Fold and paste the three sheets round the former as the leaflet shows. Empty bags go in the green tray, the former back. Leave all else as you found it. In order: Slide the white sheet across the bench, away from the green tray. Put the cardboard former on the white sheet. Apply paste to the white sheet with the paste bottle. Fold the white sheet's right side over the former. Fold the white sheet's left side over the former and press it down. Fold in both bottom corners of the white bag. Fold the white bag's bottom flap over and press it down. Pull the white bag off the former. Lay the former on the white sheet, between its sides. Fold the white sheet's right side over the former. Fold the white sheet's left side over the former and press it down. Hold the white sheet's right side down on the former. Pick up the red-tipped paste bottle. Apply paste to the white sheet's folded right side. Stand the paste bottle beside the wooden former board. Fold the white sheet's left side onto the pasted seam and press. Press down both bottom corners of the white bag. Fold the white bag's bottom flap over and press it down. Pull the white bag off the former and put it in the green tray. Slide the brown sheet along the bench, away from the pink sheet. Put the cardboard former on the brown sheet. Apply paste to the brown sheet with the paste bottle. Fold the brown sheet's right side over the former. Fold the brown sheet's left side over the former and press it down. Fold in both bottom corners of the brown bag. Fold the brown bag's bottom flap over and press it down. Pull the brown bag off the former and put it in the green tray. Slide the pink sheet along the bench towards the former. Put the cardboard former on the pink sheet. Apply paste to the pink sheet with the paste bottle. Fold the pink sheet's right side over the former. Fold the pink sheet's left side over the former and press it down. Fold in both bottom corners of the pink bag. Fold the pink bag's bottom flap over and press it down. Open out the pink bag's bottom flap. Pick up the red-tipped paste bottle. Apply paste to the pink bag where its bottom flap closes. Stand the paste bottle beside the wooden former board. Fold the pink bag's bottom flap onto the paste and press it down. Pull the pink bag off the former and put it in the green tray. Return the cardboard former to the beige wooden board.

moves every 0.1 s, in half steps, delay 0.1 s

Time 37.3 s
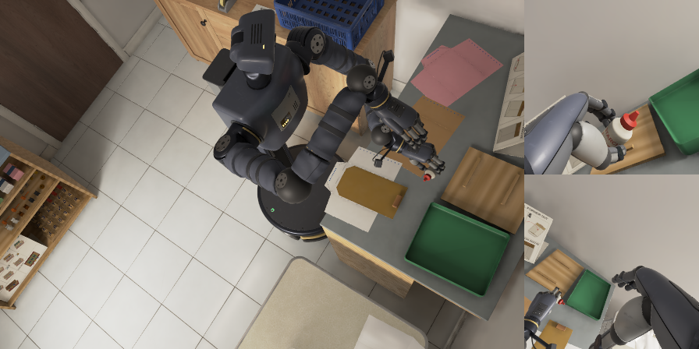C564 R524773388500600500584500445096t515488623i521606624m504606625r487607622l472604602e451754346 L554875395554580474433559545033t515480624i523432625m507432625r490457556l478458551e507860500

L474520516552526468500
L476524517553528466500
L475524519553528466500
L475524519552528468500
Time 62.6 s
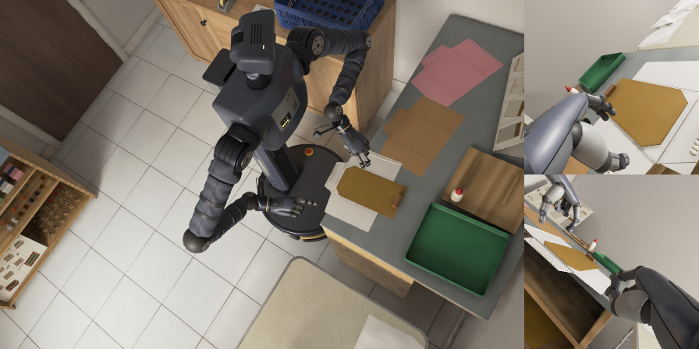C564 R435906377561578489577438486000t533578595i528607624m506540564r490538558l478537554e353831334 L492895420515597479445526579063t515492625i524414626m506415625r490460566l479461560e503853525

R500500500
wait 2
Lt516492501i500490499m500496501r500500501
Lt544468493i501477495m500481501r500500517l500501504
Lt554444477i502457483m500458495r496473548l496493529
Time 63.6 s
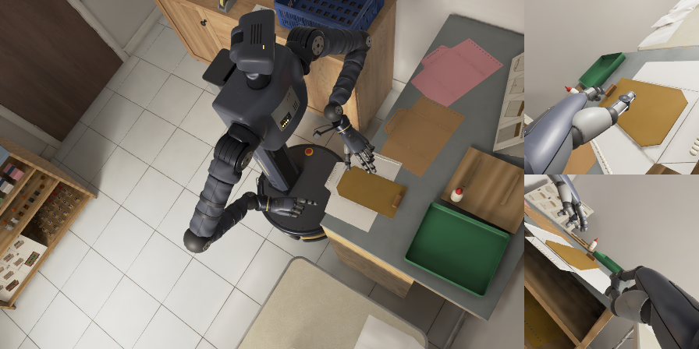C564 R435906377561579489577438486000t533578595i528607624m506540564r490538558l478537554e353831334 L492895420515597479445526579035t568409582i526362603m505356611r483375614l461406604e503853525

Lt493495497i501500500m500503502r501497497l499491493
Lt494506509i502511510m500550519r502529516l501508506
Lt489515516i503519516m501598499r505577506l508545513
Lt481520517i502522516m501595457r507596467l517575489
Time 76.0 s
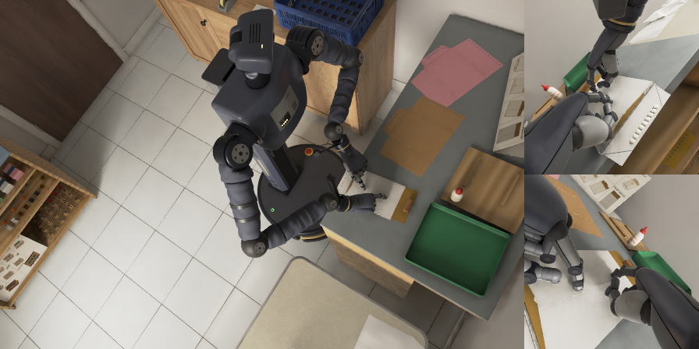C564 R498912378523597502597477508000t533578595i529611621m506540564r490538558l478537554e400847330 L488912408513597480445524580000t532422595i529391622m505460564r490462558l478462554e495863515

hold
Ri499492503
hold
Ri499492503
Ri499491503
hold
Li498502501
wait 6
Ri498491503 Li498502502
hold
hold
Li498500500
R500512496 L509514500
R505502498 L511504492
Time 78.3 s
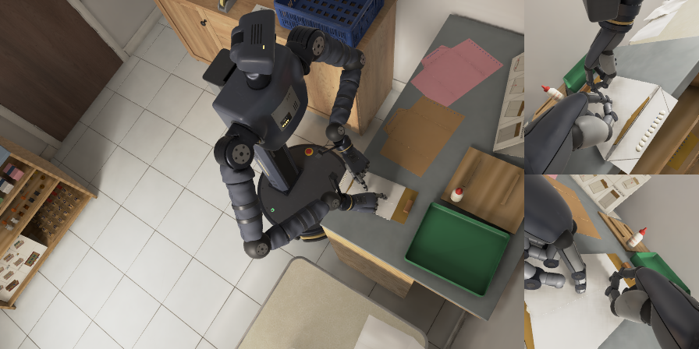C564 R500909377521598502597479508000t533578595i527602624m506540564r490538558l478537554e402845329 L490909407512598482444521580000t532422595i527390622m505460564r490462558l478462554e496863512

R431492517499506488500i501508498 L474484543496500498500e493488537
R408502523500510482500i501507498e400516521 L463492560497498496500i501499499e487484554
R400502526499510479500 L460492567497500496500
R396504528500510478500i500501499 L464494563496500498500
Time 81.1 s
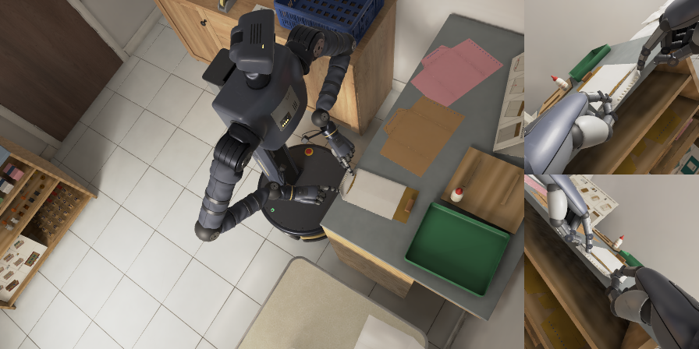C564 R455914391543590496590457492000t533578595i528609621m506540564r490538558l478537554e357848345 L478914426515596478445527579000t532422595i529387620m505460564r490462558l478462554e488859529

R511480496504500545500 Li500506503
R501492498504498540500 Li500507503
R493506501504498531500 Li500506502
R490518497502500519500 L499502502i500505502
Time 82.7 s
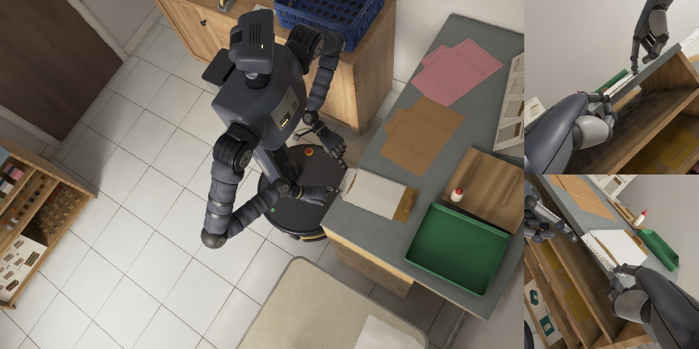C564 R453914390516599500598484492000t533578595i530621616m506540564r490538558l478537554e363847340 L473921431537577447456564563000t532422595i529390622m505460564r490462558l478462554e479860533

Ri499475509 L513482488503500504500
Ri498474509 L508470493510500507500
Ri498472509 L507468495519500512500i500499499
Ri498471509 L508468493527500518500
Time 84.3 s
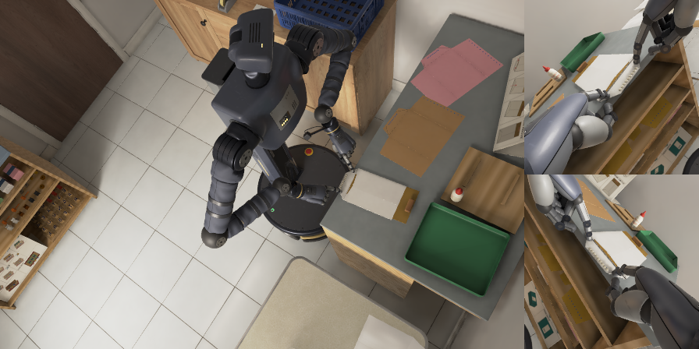C564 R454913391517599500598483492000t533578595i529615619m506540564r490538558l478537554e363847340 L478914431507599487444515581000t532422595i530377615m505460564r490462558l478462554e489856532

Li498516508
Li498517509
Li498519509
Li498521510
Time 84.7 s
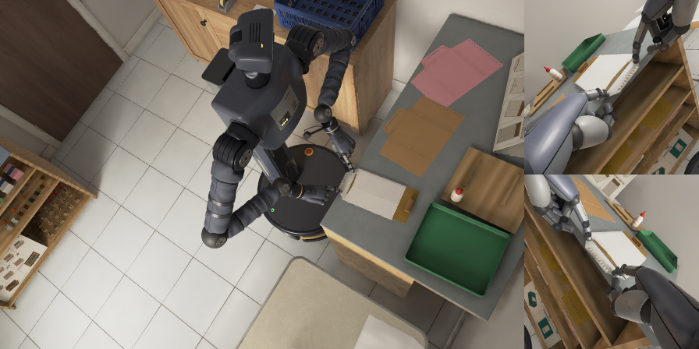C564 R454913391517599500598483492000t533578595i529615619m506540564r490538558l478537554e363847340 L478914431508599486444516581000t532422595i530377615m505460564r490462558l478462554e489856533

Li498522510
Li498524510
R491528496 L507520499
R500514496i497465507 L509508491i497525510e518510473
R508502497 L511496483i497525509
R516492499i497467505 L513488479i496526507
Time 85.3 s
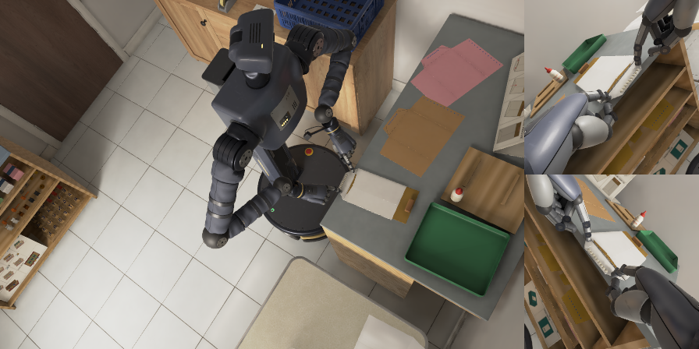C564 R455912390516599500598484492000t533578595i529611621m506540564r490538558l478537554e365848340 L479912430508599487443515581000t532422595i530385619m505460564r490462558l478462554e490857531

R511482501i497471504 L508480484i497521505
R501472498i497477501 L503470495
R513474487499496502500i499500500 L487476498499496497500i499507500
R532490471499488497500i501517499e523478471 L471498495488490487500i501487497
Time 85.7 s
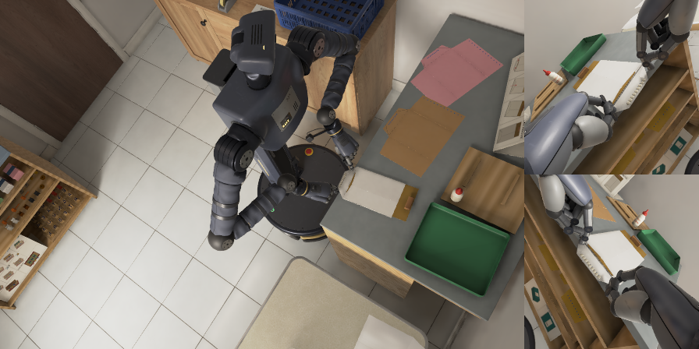C564 R458906390510600500599490492000t533576596i526581626m506540564r490538558l478537554e369848338 L480906427506599491443511581000t532422595i526410627m505460564r490462558l478462554e491859527

R546504458501484494500i502520498e529474465 L458516490479486480500i502484496
R555508449500480491500i501516497 L450522488472484475500i502484496
R547512454500482491500i501511497 L444522487471484474500i501490497
R531518469501488494500i501509497 L441522488471484474500e428524484
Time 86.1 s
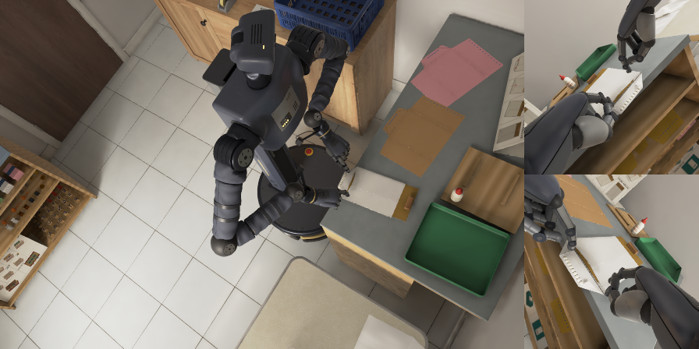C564 R467906382514599501599486503000t533578595i528601624m506540564r490538558l478537554e374844332 L473908425521596479438529573000t532422595i528396623m505460564r490462558l478462554e480863528

R513524484 L447520489472486475500
R504524493 L456516489475488479500
R499522497 L472510493484492487500
R498516499
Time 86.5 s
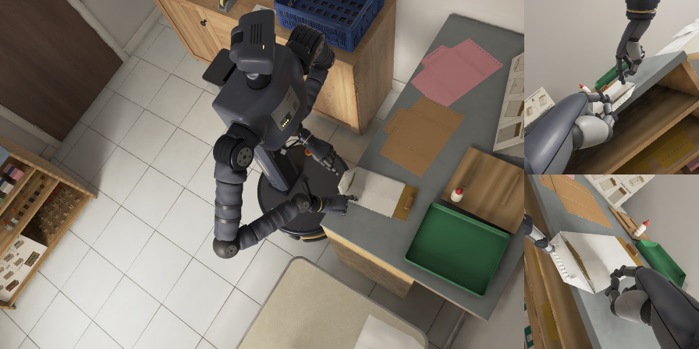C564 R471910378517599502598483509000t533578595i529609621m506540564r490538558l478537554e376843331 L462912421540584463439555557000t532422595i529390621m505460564r490462558l478462554e465868523

R498512499498500499500i500499501
hold
L503502499
hold
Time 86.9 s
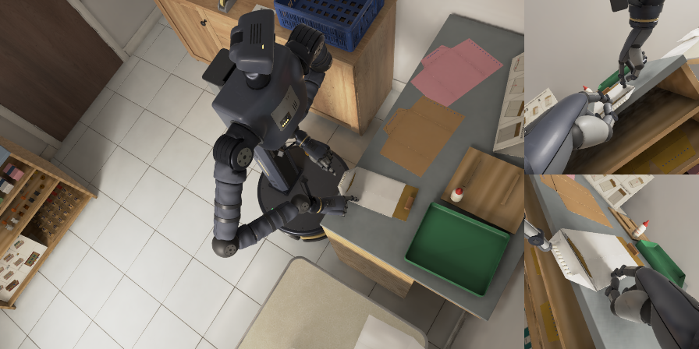C564 R471912377519598502598481509000t533578595i529612621m506540564r490538558l478537554e375843331 L461912421542582462439557555000t532422595i529390621m505460564r490462558l478462554e464869522

Ri500497501
hold
Ri500496502
hold
L503502499
hold
Ri500497501
Ri499496501
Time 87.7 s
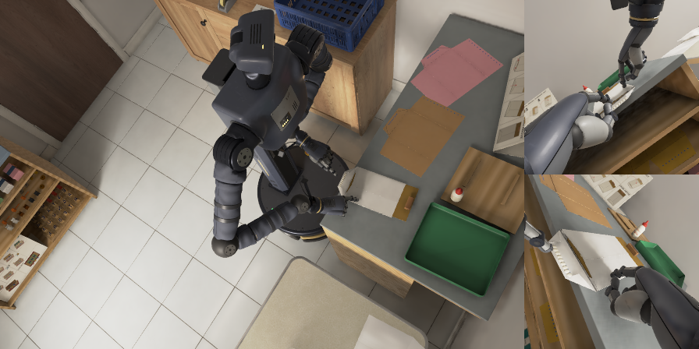C564 R471912377519598502598480509000t533578595i529611621m506540564r490538558l478537554e374843332 L461912421542582462439557555000t532422595i529390621m505460564r490462558l478462554e464869522

Ri499497501 L501506498500498500500
Ri499496501 L503524495500496500500
R498508499 L504540491500496500500
L505546489500494500500
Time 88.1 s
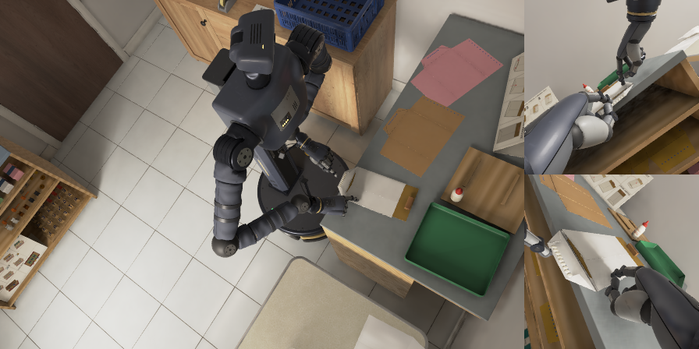C564 R471912377519598502598480509000t533578595i528611621m506540564r490538558l478537554e374844332 L461916420543582462438557554000t532422595i529390621m505460564r490462558l478462554e463869521

L508542488
Ri500495502 L519520485500498500500
L525498486
L518482491
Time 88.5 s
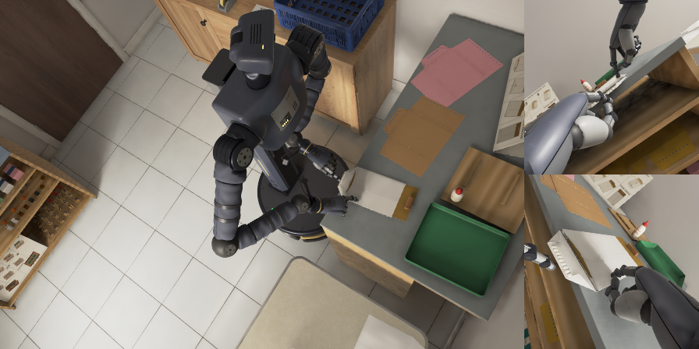C564 R471912377519598502598481509000t533578595i529611621m506540564r490538558l478537554e375844332 L464922417544582463437558552000t532422595i529390621m505460564r490462558l478462554e462871517

L509474496
Ri500494502 L509470496
L513470496
L518468491503500504500e515498501
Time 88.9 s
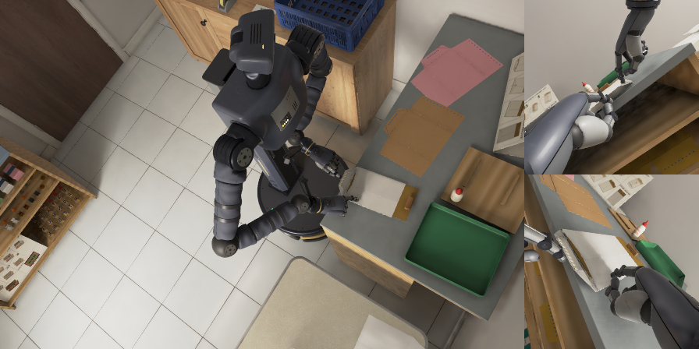C564 R471912377519598502598481509000t533578595i529611621m506540564r490538558l478537554e375844332 L467916416544582464437557552000t532422595i528391621m505460564r490462558l478462554e464871518

Ri500494503 L522468487505500507500
L528472485512500513500i501499500
Ri499494503 L532478485517500520500
L532484485520500523500
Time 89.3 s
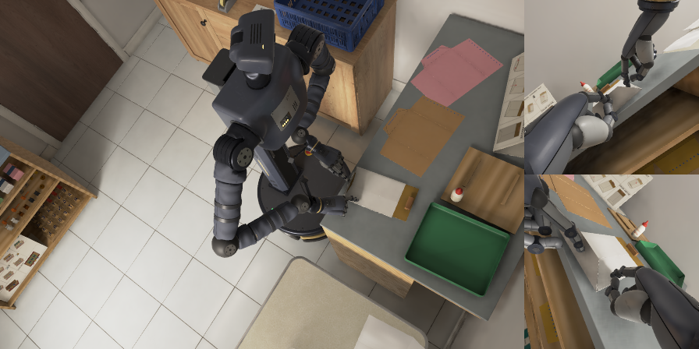C564 R471912377519598502598480509000t533578595i529610622m506540564r490538558l478537554e375843332 L472910414538587469433548556000t532422595i529390622m505460564r490462558l478462554e467870518

L530494484520500523500
L525504486516500521500i500499499
Ri500494502 L519510489513500515500
L513516496507500508500
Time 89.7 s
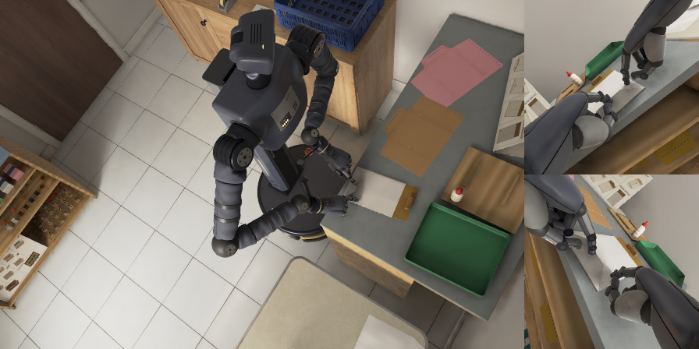C564 R471912377520598502598480509000t533578595i529610622m506540564r490538558l478537554e374843332 L477910411521596482426528561000t532422595i529390621m505460564r490462558l478462554e470872513

Ri500494501 L506518501i499500500
L503518504
Ri500495501 L500518504
hold
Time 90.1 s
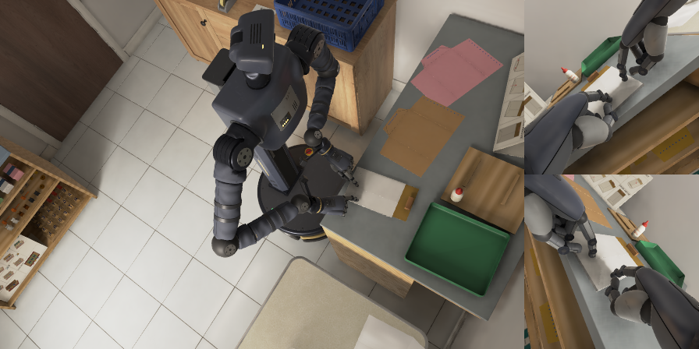C564 R471912377519598502598480509000t533578595i529610621m506540564r490538558l478537554e375844332 L478913411520596482426527562000t532422595i530386620m505460564r490462558l478462554e471871513

Ri500494502
R498508499500500504500
hold
Ri499493503 Li498505502
R497508501 L501510503i498506503
R495508502 L500510504
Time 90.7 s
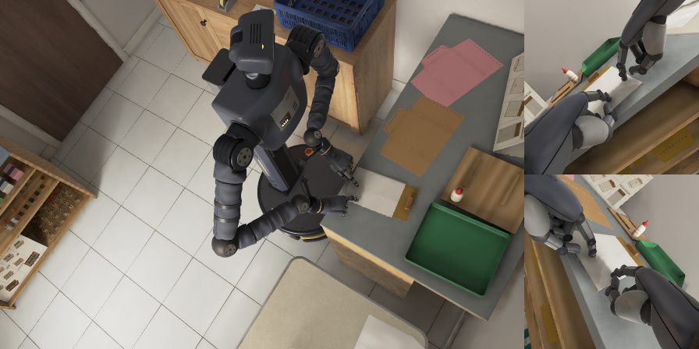C564 R471912377519598502598481509000t533578595i529611621m506540564r490538558l478537554e375844332 L478913411521596481426528561000t532422595i530385619m505460564r490462558l478462554e470871514

R492508503i500492503 L497510505i498507503
R491508504 L494510508i498509504
R487508507 L490510511e500500500
R483508512 L487508512
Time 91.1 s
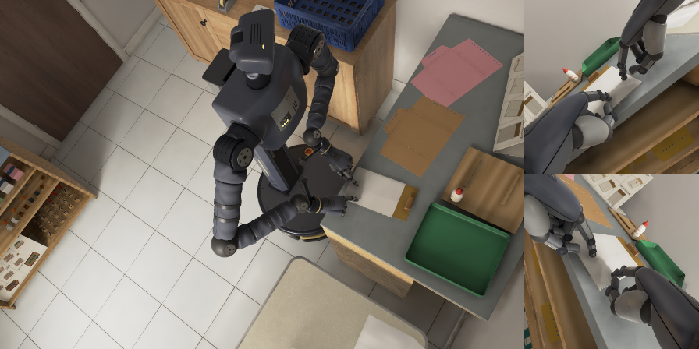C564 R471912378519598502598481508000t533578595i528612621m506540564r490538558l478537554e374844332 L477913412521596482426528561000t532422595i530384619m505460564r490462558l478462554e470871515

R480508512i501490503 L485508513i498511505
R479508512 L482508513i498512505
R479508512i501489503 L482508513i498514505
R479508512i501489503 L482508513i498515505
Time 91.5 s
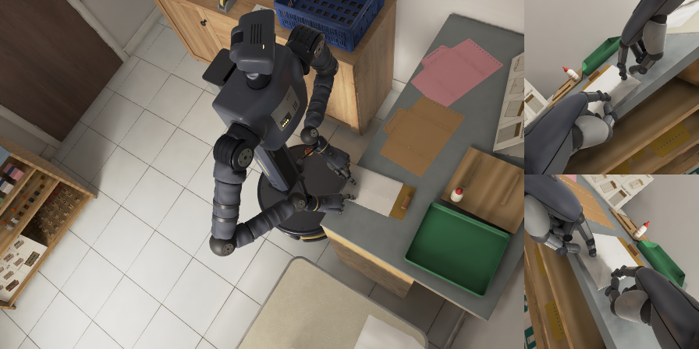C564 R468912380519598502598481508000t533578595i528612621m506540564r490538558l478537554e372844333 L474913414521596482426528561000t532422595i529383619m505460564r490462558l478462554e469871516

R479508512i501488504 L481510515i499515505
R479508512 L481510515i499517505
R482508509 L484510514i499518505
R485508508 L485512513
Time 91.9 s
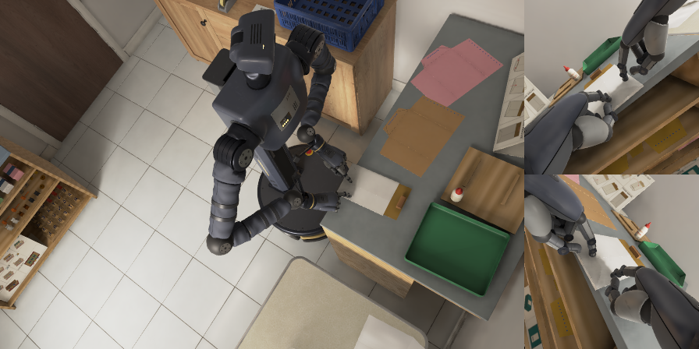C564 R464912383519598502598480509000t533578595i529610621m506540564r490538558l478537554e369844334 L471913416521596481426528561000t532422595i529387620m505460564r490462558l478462554e467870518

R486508506 L485512513i498518505
R486508506 L486512511
L490512511
R492510503 L494512508
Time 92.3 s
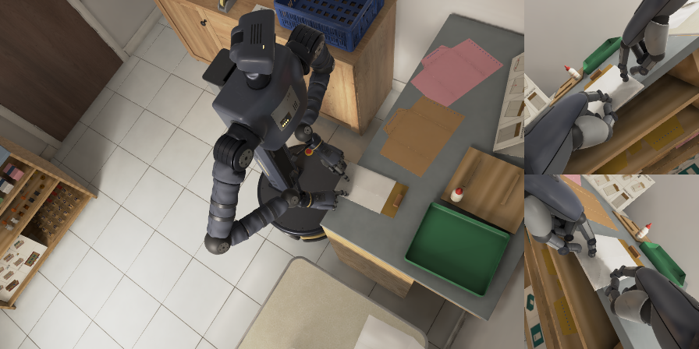C564 R462912384519598502598480508000t533578595i530609621m506540564r490538558l478537554e367843335 L469913417521596481426529561000t532422595i529388620m505460564r490462558l478462554e466870519

Li498518506
hold
Li498519506
Ri499491503
hold
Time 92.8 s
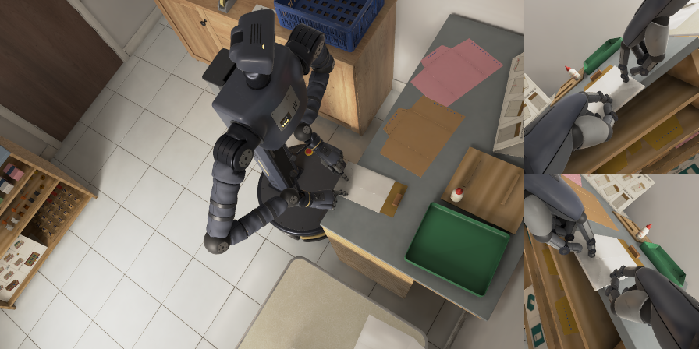C564 R461912384520598502598480509000t533578595i529610621m506540564r490538558l478537554e367843335 L469913418522596481426529561000t532422595i529390621m505460564r490462558l478462554e465870519

hold
hold
hold
hold
Li499518504
hold
hold
Ri499491502 Li498518504
Li498519505
hold
hold
R496508498i499490503
hold
Ri499489503
hold
Ri499490504
hold
Ri499490504 Li497520505
Ri499491503
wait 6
Ri499492502
hold
Li498521505
L496512504
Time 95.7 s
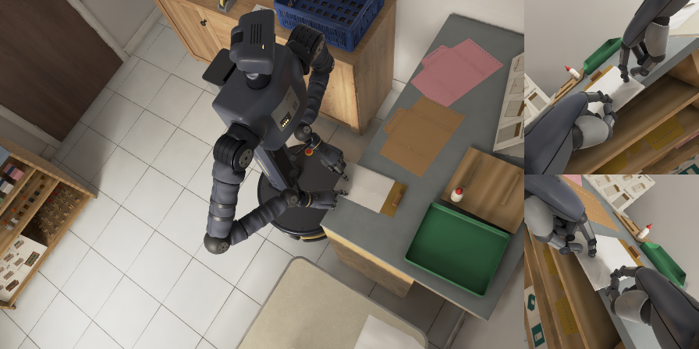C564 R461912384519598502598480509000t533578595i529610621m506540564r490538558l478537554e367843335 L469913417522596481426529561000t532422595i529390621m505460564r490462558l478462554e466870519

L501502498
R498508499 L506488492
R506500501 L504474496e506504487
R514488503 L498466499e504500496
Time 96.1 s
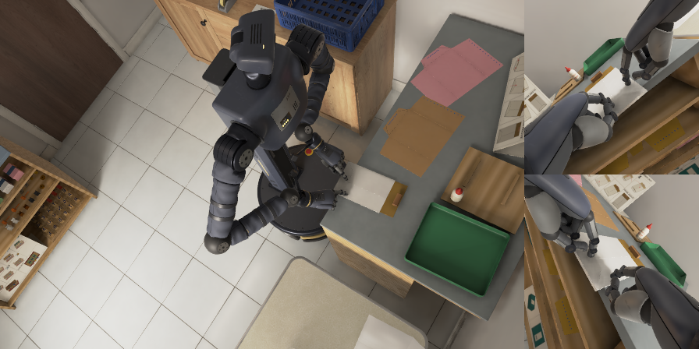C564 R462911384519598502598481509000t533578595i528607622m506540564r490538558l478537554e368844335 L470909416521596483426527561000t532422595i527407626m505460564r490462558l478462554e466871518

R512474504i500494502 L493466505493504492500i500496500e504494511
R508462502499502502500i500497501 L486470511484510483500i502485497
R523460498499512502500i501506498e522504496 L479470516478514478500i502483496
R548464493499524502500i501508498e538528508 L474466516472516475500i501488496
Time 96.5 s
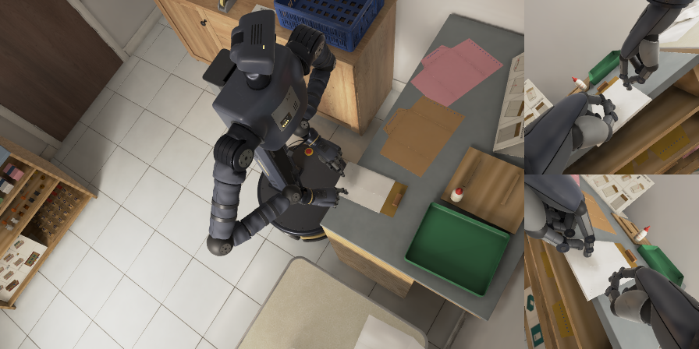C564 R466904384518598501598482505000t533578595i528602624m506540564r490538558l478537554e371844333 L467902418529591472433541562000t532422595i528397624m505460564r490462558l478462554e468868523

R567462491500534500500e554548522 L477466515471516474500i501494498
R577458489500538500500i500503499 L477468515471516474500i500497499
R581460491499536502500 L478472513474516476500
R582468492501534503500 L482478513479514480500
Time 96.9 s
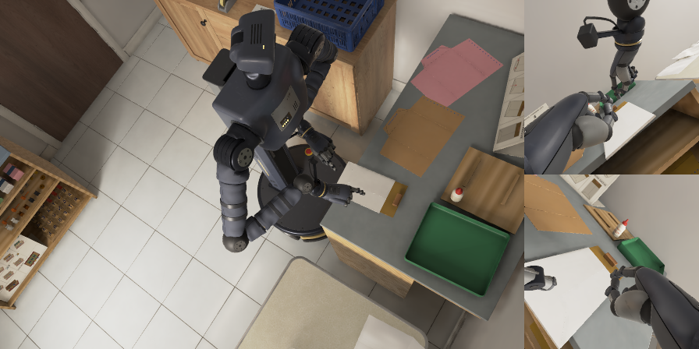C564 R480896382517599497597483482000t533578595i529609622m506540564r490538558l478537554e381852337 L463894420540578452449563559000t532422595i529390621m505460564r490462558l478462554e470865528

R586478494501526503500 L490488506486508488500
R589486496502516505500e597522529 L497498501496502496500
R592492495501512507500e599510525
R592494495503512508500e596506528
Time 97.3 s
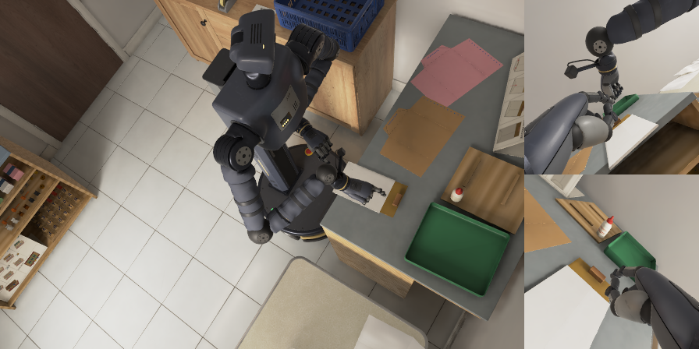C564 R499892381513599496593487465000t533578595i529610621m506540564r490538558l478537554e401861345 L461892421543571444457571556000t532422595i529390621m505460564r490462558l478462554e472863530

R593494497504512506500e592500531
R590492498502510505500
R580494497502510505500
R564496496502508505500
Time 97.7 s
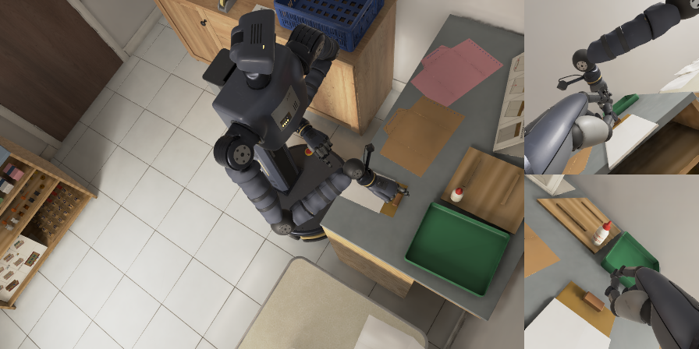C564 R519891381506600497590493457000t533578595i529610621m506540564r490538558l478537554e422860352 L461892421543571444457571556000t532422595i529390621m505460564r490462558l478462554e472863530

R537496498501504503500
R512498499
hold
hold
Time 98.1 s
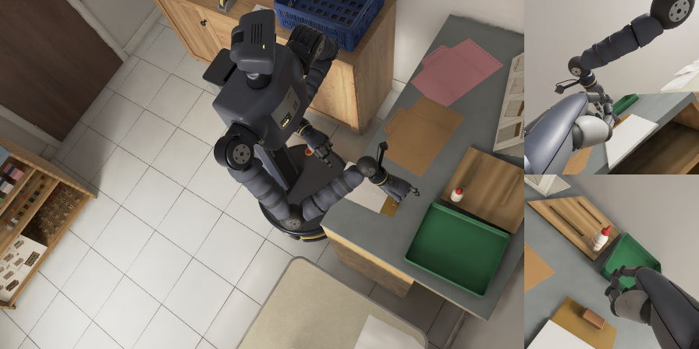C564 R526890380504600498589495454000t533578595i529610621m506540564r490538558l478537554e431859356 L461892421543571444457571556000t532422595i529390621m505460564r490462558l478462554e472863530

hold
hold
Rt500499502
Rt499485515i498499501m500498512r500500501
Rt494456530i497498502m499509540r500500502l500500501
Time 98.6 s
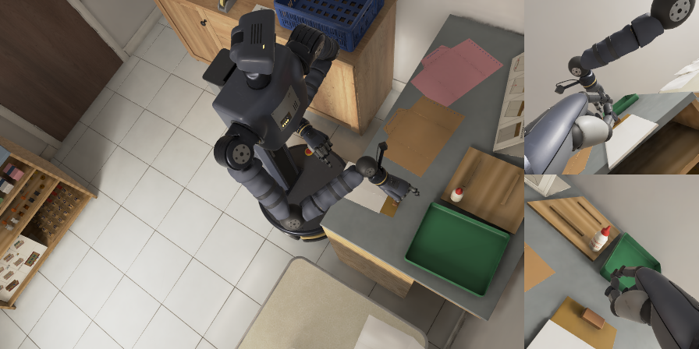C564 R525890380504600498589495454000t533577596i529610621m506540564r490538558l478537554e431859356 L461892421543571444457571556000t532422595i529390621m505460564r490462558l478462554e472863530

Rt487429528i496497502m500541557r500501505l501501503
Rt487432515i497497502m500565546l501501504
Rt487449500i498498501m500556521r500501504l501501504
Rm502530503l500500501
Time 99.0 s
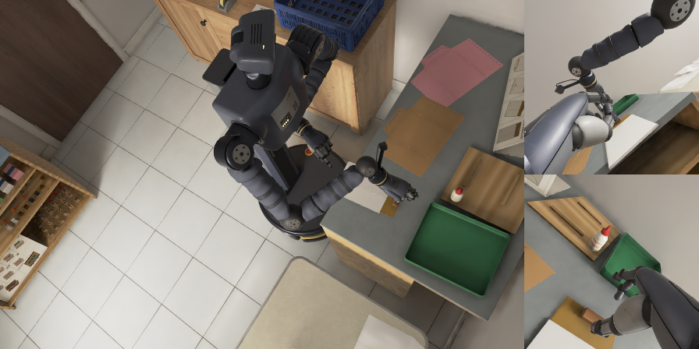C564 R525890380504600498589495454088t519499626i524607624m505596626r490539564l479538558e431859356 L461892421543571444457571556000t532422595i529390621m505460564r490462558l478462554e472863530

Rm501510499l500501501
Rr500501501
Lt500502502
Rm500501500r500501501 Lt499515515i499501501m500502512r500500501
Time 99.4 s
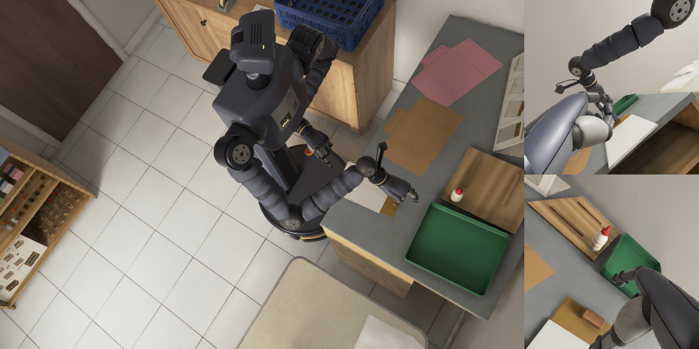C564 R525890380505600498589495454096t515488623i524606624m506606625r491540565l479539559e431859356 L461892421543571444457571556000t532422595i529390621m505460564r490462558l478462554e472863530

Lt494547531i497503502m500490540r500500502l501500501
Lt488574528i496505503m500459557r500499505l501500502
Lt486571514i496503502m501436546l501499504
Lt488547499m501444521
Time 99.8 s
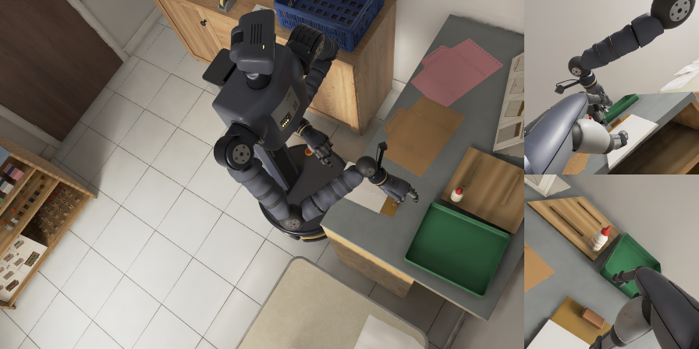C564 R525890380505600498589495454096t515488623i524606624m506606625r491540566l479539559e431859356 L461892421543571444457571556047t525478627i525393624m505439616r490462562l478463556e472863530

Lt493523495r500500502
Lm501489499r500499502
Ll501499501
hold
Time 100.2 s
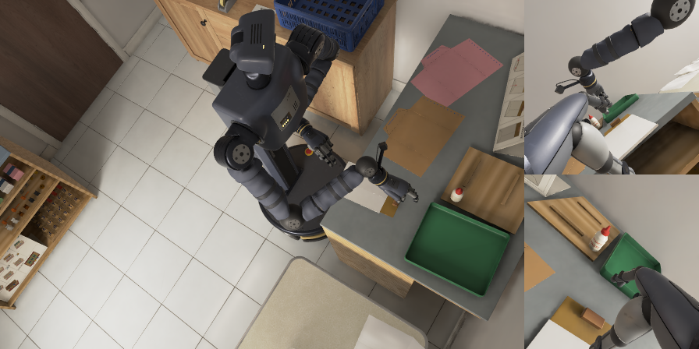C564 R525890380505600498589495454096t515488623i524606624m506606625r491540566l479539559e431859356 L461892421543571444457571556096t515511623i524394624m506395626r490461565l478462559e472863530

Lr500499501
hold
Rt500508501i500496501m500497500 L500502500498500499500t500492502i500503501m500503500
R496512496500504500500t500516501i500488501m500488500 L506516501490502493500t500482502i500512501m500512500
R492524494500506500500t500515501i500488501 L513534502482506487500
R492524494500506500500t500512500i500492499m500488500 L521554497477508484500t500488500i500512500m500512500
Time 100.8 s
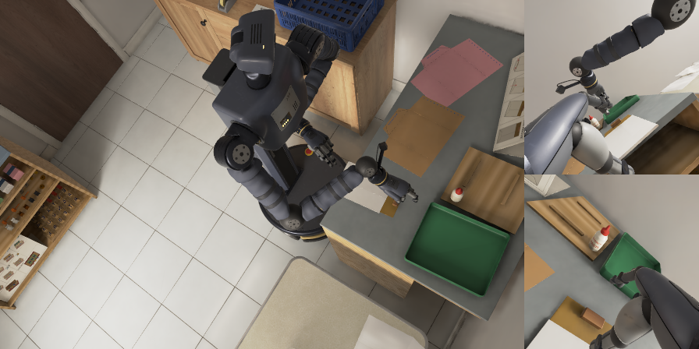C564 R525892380504600497588495453083t515499624i524596627m506599625r491540566l479539559e429860356 L462894421545566440460575553084t515500625i523402626m507401625r490460566l479461559e474863529

R496518496500504500500t500513500i500492499m500488500 L529564492475506483500t500490500i500511500m500512500
R497510496t500513500i500490500m500488500 L533560488482504487500t500488500i500512500m500512500
R498504499500502500500t500507500i500488500m500488500 L530550486492502494500t500487500i500511500m500512500
Rt500504500i500490500m500495500 L521534490496500498500t500490500i500511500m500512500
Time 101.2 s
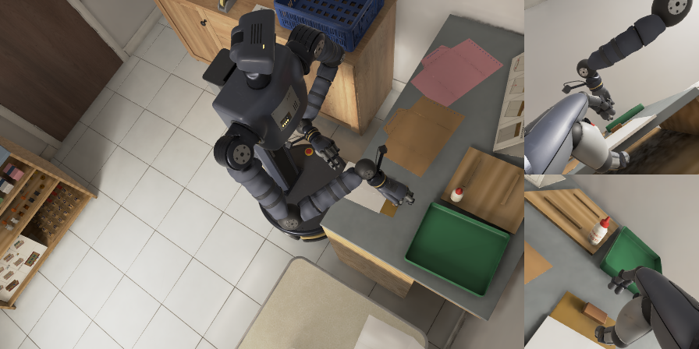C564 R524895379504600497587495451058t515513624i524586625m506586625r491540566l479539559e428861356 L468905419549551429471586542059t515488625i523415626m507414625r490460566l479461559e477866524

Rt500502500i500495500m500495500 L509516496t500492500i500512500m500512500
Rt500501500i500499500m500499500 L504506497t500499499i500502499m500502499
Rt501506499i500497499m500495499r499500499l500500499 Lt500500499i500502500m500502500
Rt500501500i500498500m500498500r499500500l501500500 L504500497t500497499i500502499m500502499
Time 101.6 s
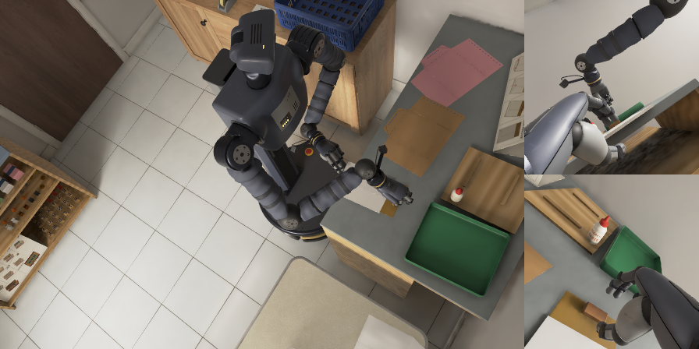C564 R524895379504600497586495450047t515517624i524578626m506579626r491540566l479539559e428861357 L470910418549550428472587541035t515478625i523428625m507427625r490460566l479461559e477867521

Rt500508499i500495499m500495499r500500499l500500499 L510498494t500489498i500507499m500507499r500500498l500500498
R500506500t500498500i500501500m500500501r500500501l500500501 L520498488t500500501i500502500m500502500r500500501l500501500
R500512500m500501500 L529500483t500499500m500501500r500500501l500501500
R500522500 L529500483t500493499i500503500m500504499r500500499l500500499
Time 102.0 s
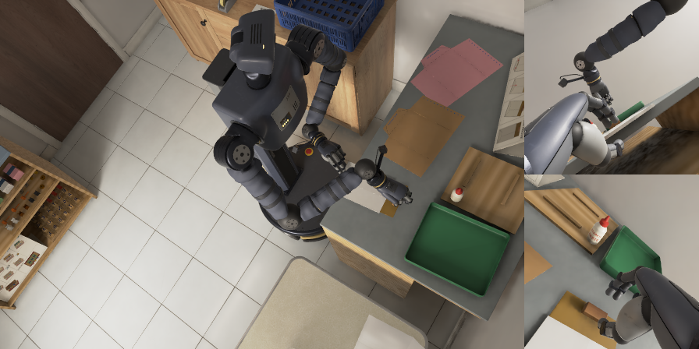C564 R524896379504600497586495450038t515522624i524574625m506575625r490540565l478539559e428861357 L473910416549550429472587541026t515472623i523431624m507431624r490460565l479461558e478867520

R500530500 L525500486t500499500i500499500m500500501r500499500l500499500
R500536500 L513500493t500496499i500502500m500502500r500500499
R500534500t500503500i500497500m500497500e496502500 L504500497t500500501i500503501m500503501r500500501
R498526499t500511500i500489500m500488500 Li500503500
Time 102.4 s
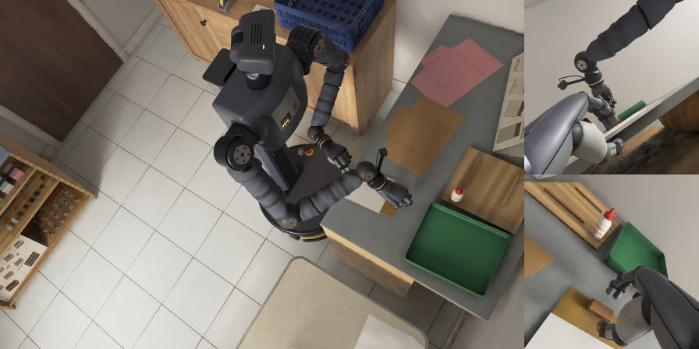C564 R524903379504600497586495450044t515518624i524576625m506577625r490540566l478539560e427862358 L478910413549550429472587541024t515470623i523431625m507432625r490460565l478461559e481867519

R498516499i500489500 Li500504500m500504500
R500510500t500510500i500489500m500488500 Lt500497500i500505500m500505500
Rt500509500i500489500m500490500 Lm500505500
Rt500508500i500496500m500495500 Lt500497500i500505500m500505500
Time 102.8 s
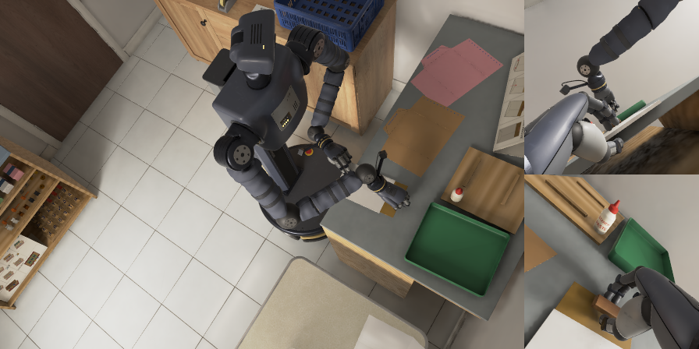C564 R524906379504600497586495450022t515528624i524565625m506565625r490540566l478539560e426862358 L478910413549550429472587541018t515469624i524436625m507437625r490460566l478461559e481867519

Rt500499500i499500500m500499499 Lt500497500i500505500m500505500
Rt501507497i499497498m500496497r500500498l501500498 Lt500497500i500505500m499500500
Rt501514495i499493497m500492496r500500497 Lt499497501i500502500m500499500
Rt502517494i499492497m500491496l501500497 Lt499497500i500500499
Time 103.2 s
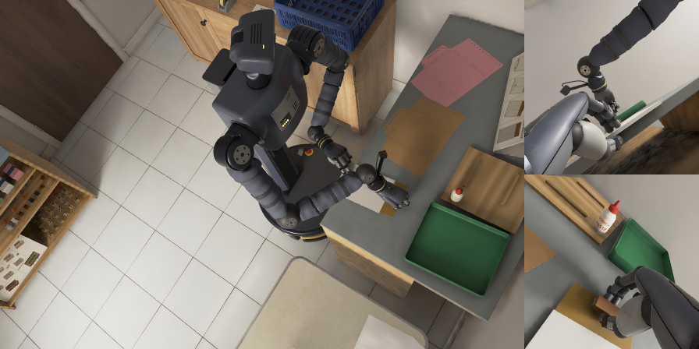C564 R524906379504600497586495450017t515530624i523562625m506562625r490540566l478539559e427862358 L478910413549550429472587541010t516465624i524441626m506441626r490460566l478461559e481867519

Rr500500497l501500497
Rt501517495i499492498m499491497r500500497 Lt501494497i499507498m500505498
Rr500500497l501500498 Lt502488495i498511497m499508496r500500497l501500498
Rr500500497l500500498 Lt502484493i498513496m499510495
